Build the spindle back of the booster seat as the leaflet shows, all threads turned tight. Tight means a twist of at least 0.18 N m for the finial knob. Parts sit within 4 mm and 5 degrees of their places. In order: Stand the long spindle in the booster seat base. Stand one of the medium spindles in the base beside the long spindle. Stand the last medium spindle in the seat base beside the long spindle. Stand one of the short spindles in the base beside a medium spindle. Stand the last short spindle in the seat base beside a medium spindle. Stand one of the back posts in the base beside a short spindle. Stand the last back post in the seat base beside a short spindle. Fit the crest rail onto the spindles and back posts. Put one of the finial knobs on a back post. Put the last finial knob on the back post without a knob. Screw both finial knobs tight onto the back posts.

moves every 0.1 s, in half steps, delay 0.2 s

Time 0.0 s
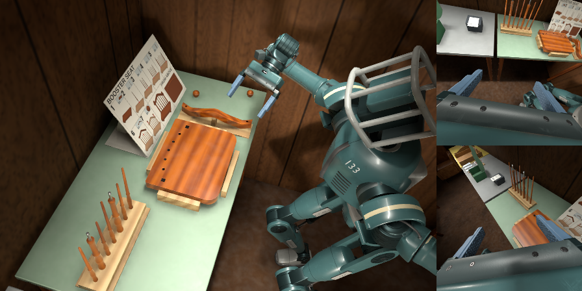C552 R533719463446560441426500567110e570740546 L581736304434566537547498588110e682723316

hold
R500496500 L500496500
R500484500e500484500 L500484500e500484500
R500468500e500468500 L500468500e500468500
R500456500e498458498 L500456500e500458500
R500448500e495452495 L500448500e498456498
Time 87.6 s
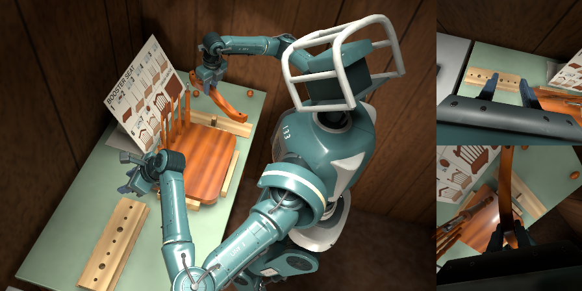C552 R509759519500600500579500561024e577728547 L450741404439577520530499595046e500710320

R435404444500566502500e436390460
R424414436500564502500e431394441
R417430429500560500500e428404422
R414454424500552500500e425436410
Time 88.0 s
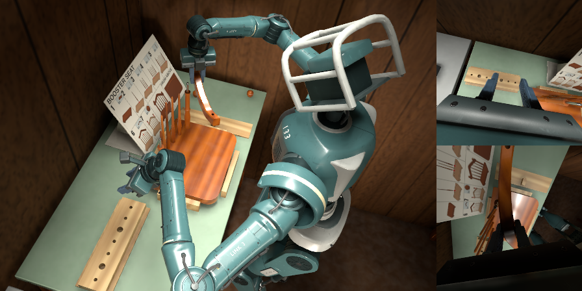C552 R495737508500600500599500513024e562704541 L450741404439577520530499596046e500710320

R416474424500544502500
R434496438500530502500
R455510454500518502500
R478512476500510500500
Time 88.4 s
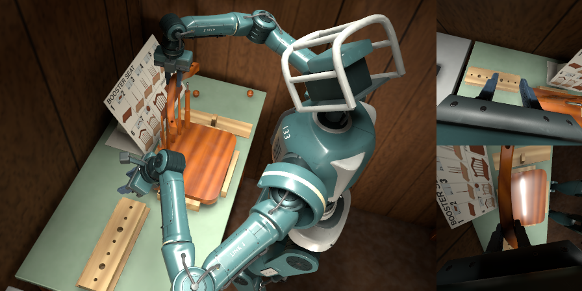C552 R477728491500600499597500476024e546690522 L450741404439577520530499596046e500710320

R493504493
hold
hold
hold
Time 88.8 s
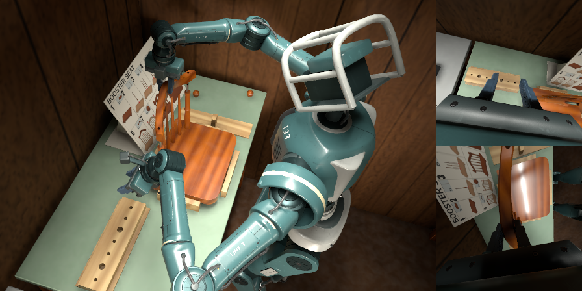C552 R473730487500600500595500470024e541690514 L450741404439577520530499595046e500710320

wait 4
R500502500
R500506502502500500500
R500508502
R500508500
R500510500
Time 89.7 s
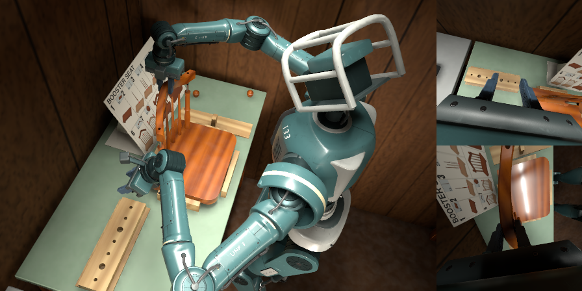C552 R473731487500600500595500470024e541690514 L450741404439577520530499595046e500710320

R500510500
R500510500
R500510500
R500510500
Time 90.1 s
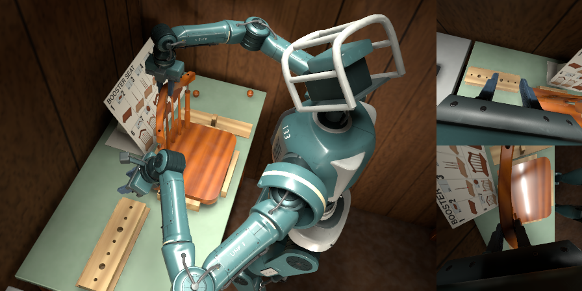C552 R473733487500600501595500470024e541691515 L450741404439577520530499595046e500710320

R500510500
R500510500
R502510500
R502510500
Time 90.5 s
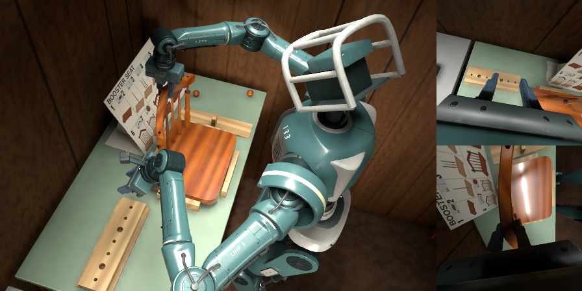C552 R472735487500600500595500470024e541693515 L450741404439577520530499595046e500710320

R500510500
R500510500
R500510500
R500510500
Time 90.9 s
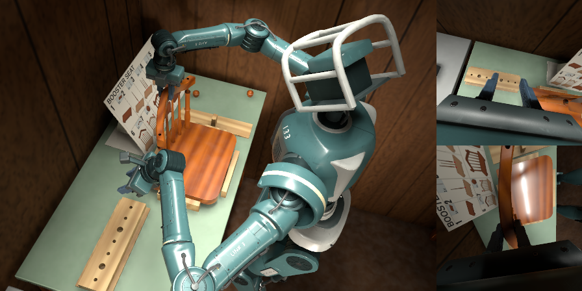C552 R473738487500600500595500470024e541694516 L450741404439577520530499595046e500710320

R500510500
R500510500
R500510500
R500510500
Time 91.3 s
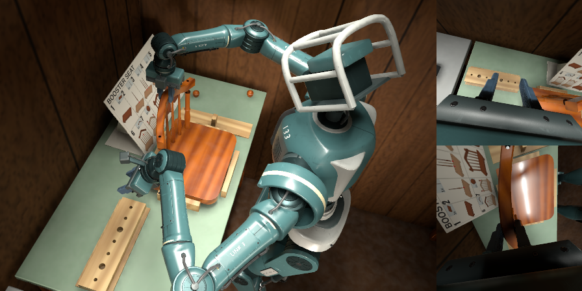C552 R473740487500600501595500470024e541695516 L450741404439577520530499595046e500710320

R500508500
R500508500
R500510500
R500512500
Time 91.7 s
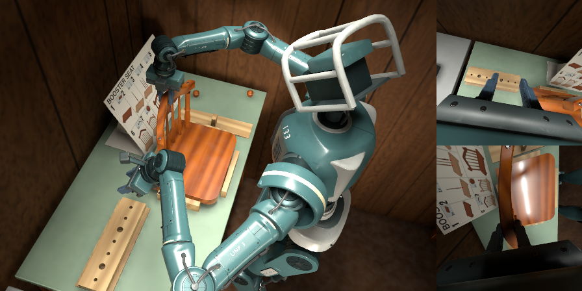C552 R473743487500600500595500470024e541696517 L450741404439577520530499595046e500710320

R500510500
R500512500
R500518500
R498500500500500500500
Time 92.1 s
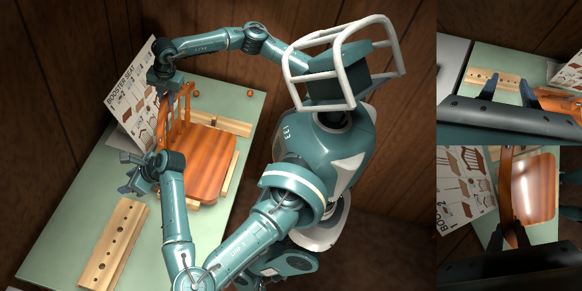C552 R473744487500600500595500470024e541697517 L450741404439577520530499595046e500710320

hold
R500500500
R502500500
hold
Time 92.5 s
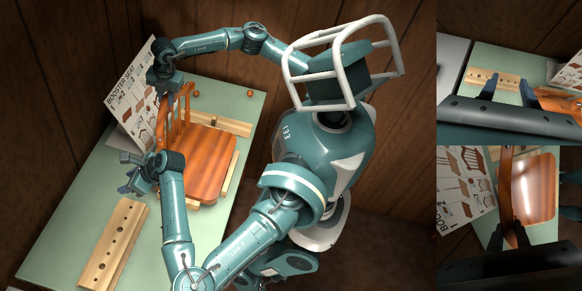C552 R472744487500600500595500470024e540697517 L450741404439577520530499595046e500710320

hold
R500500500500500500518
hold
hold
hold
